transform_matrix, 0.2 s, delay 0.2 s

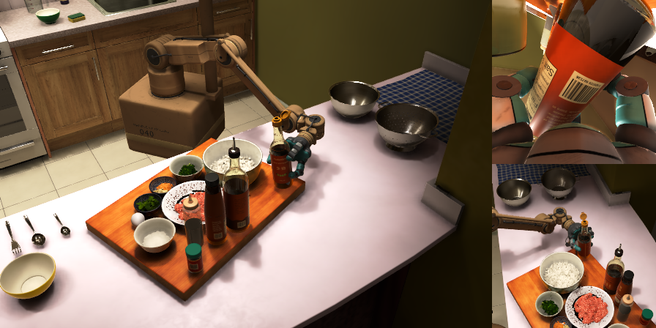R 411 663 155, 98 -19 -11, 20 97 10, 73, tips 0 -57 119, 36 21 118, -36 21 118. Camera 1573 996 1081, -73 -30 -61, -37 93 -2
matrix: -0.085 0.201 0.976 0.411 0.119 0.975 -0.190 0.663 -0.989 0.100 -0.107 0.155; gripper: 0.073; thumb: 0.000 -0.057 0.119; index: 0.036 0.021 0.118; middle: -0.036 0.021 0.118

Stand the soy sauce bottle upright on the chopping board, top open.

matrix: -0.031 0.133 0.991 0.398 0.020 0.991 -0.133 0.664 -0.999 0.015 -0.033 0.142; gripper: 0.058; thumb: 0.000 -0.027 0.112; index: 0.016 0.009 0.108; middle: -0.017 0.010 0.109
